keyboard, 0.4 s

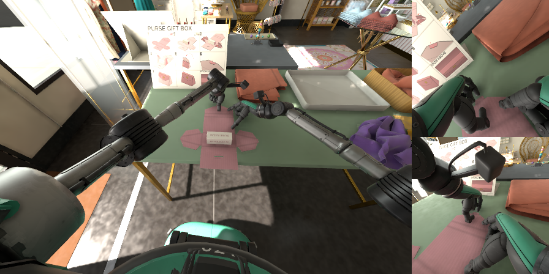R 110 457 460, -68 73 -4, -5 1 100, 71, tips 16 -12 123, 16 104 124, 6 44 74, -10 41 66, -21 39 60. L 58 471 549, -1 100 -7, -6 -8 -100, 17, tips 17 -24 106, 17 -69 107, 6 -44 74, -10 -40 66, -21 -39 59. Base. Camera 1268, -2 80 60, 100 2 0

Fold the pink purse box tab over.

R> f6 w1 x1 L> a1 f1 s9
